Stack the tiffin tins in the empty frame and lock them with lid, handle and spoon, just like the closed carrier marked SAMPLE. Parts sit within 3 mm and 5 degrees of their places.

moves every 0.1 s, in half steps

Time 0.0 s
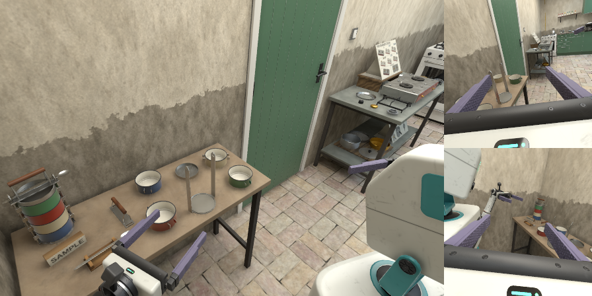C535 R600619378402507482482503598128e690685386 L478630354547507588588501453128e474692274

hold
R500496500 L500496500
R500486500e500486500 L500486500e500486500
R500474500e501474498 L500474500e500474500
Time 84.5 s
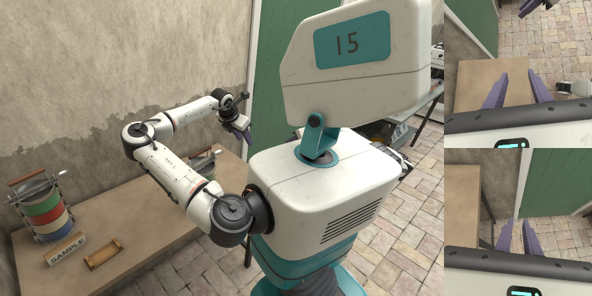C535 R589674514470575559589500545022e669649436 L529643468538584538570500429047e449594390

done
